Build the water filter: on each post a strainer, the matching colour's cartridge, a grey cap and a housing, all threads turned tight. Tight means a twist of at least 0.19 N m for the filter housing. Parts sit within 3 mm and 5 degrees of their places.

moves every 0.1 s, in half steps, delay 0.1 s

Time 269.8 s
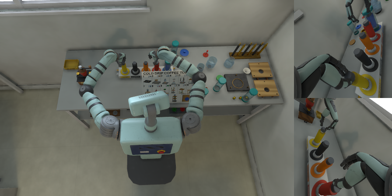C567 R506802454500600500439500579040t512513605i517566605m504566606e579764390 L448809455500600500447500415015t513481605i518453606m503453606e397774374

Lt500493499i499505498m500502499
L501502498t501481495i499511495m500505497
L501506498t500496500i500501500m500502500
L499508497t500498501i500498502m500501501
L499512497t500496499i499500500m500500501
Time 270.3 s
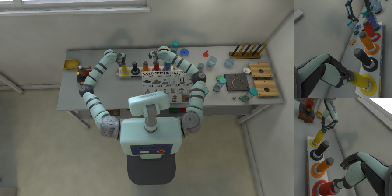C567 R506802454500600500439500579040t512513605i517566605m504566606e579764390 L448810455500600500447500415000t513472603i518462604m503459604e397774373

L501516498t501492498i500503499m500501499
L501516498t501491498i500503499m500501500
L500516500t501494499i500501500
L501516498t501494499m500499501
Lt501492498
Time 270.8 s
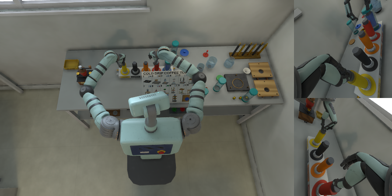C567 R506802453500600500439500579040t512513605i517566605m504566606e579764390 L448812455500600500447500415000t513471604i517463604m504462603e398775373

L500516500i500502499m500499500
Lt501491497
L500516500t502490497i500503498m500501500
Lt502489497i499504498
L498516499t502488496
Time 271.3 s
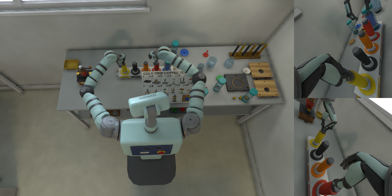C567 R506802453500600500439500579040t512513605i517566605m504566606e578765390 L448812455500600500447500415000t512469603i518463603m504462603e398776374

L496516499t502487496i499505498
Lt502489497i500505498m500502501
Lt502495499i500501500m500500502
L498512499t502493498i500502499m500500501
Lt502492498
R506496499t500498500i500502500m500502500 L498510499i500503499
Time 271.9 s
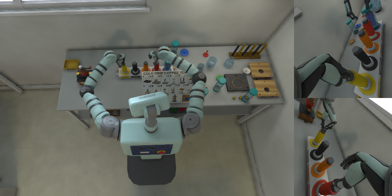C567 R506802454500600500439500579040t512513605i517566605m504566606e578764390 L448812455500600500447500415000t511471604i517464603m504464603e397776373

R530488498t500492500i500507500m500507500 L498494499t502494498i500499500m500495501
R559480498t500487500i500513500m500513500 L498476499t501496500i501492503m500492502
R591480495t501484500i500515500m500515500 L501460498t501504501i500486502m500489501
R615482489 L503454495t501511501i500483502m500482501
R624486486 L504458493t500516501i500478501m500481501
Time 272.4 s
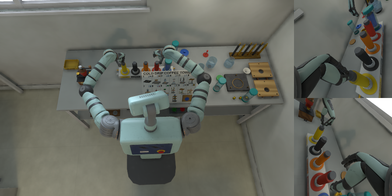C567 R518799454500600500439500579064t512501605i518578606m504578606e589763387 L447808456500600500447500415000t512469604i518457606m504457605e397773374

R624492486e576494454 L503468495t500515500i500483499m500485500
R624494486 L499484497m500490500
R621496484 L498494499
R620496481
R620496478
